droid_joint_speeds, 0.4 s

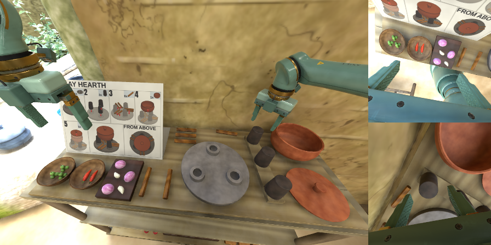R joints 118 38 -111 75 -106 99 -131, 606 -277 941, 1 0 -100, -71 -70 0, 68. L joints 163 64 -130 118 156 -115 85, 406 323 1072, 0 0 -100, 0 -100 0, 110. Torso joints 241. Base. Head 5 41. Camera 193 7 1282, 75 6 -66, 8 -100 0

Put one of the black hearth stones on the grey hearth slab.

[-0.09, -0.01, 0.01, 0.02, -0.02, -0.09, 0.08, 0.38, 0.00, 0.00, 0.00, 0.00, 0.00, 0.00, 0.00, 0.00, 0.000, 0.000, 0.000, 0.000, 0.00, 0.00]
